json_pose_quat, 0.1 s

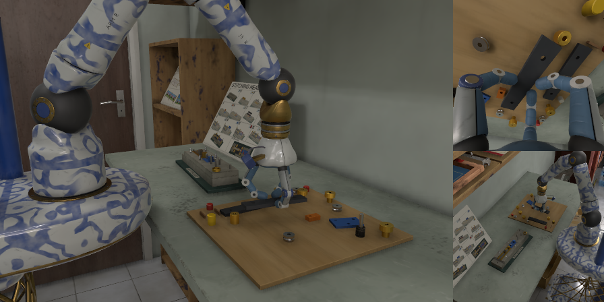R 455 -158 51, 1 4 -100, 13 99 4, 27, tips 0 -28 133, 15 12 130, -11 12 131. Base. Camera 39 -784 351, 42 87 -24, 90 -44 -1
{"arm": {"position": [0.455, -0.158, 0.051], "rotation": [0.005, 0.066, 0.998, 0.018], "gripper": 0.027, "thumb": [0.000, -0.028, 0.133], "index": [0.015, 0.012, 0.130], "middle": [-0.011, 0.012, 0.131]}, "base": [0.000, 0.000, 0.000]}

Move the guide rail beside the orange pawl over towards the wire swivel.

{"arm": {"position": [0.412, -0.173, 0.048], "rotation": [0.008, 0.063, 0.998, 0.021], "gripper": 0.012, "thumb": [0.000, -0.018, 0.128], "index": [0.013, 0.007, 0.127], "middle": [-0.006, 0.003, 0.125]}}
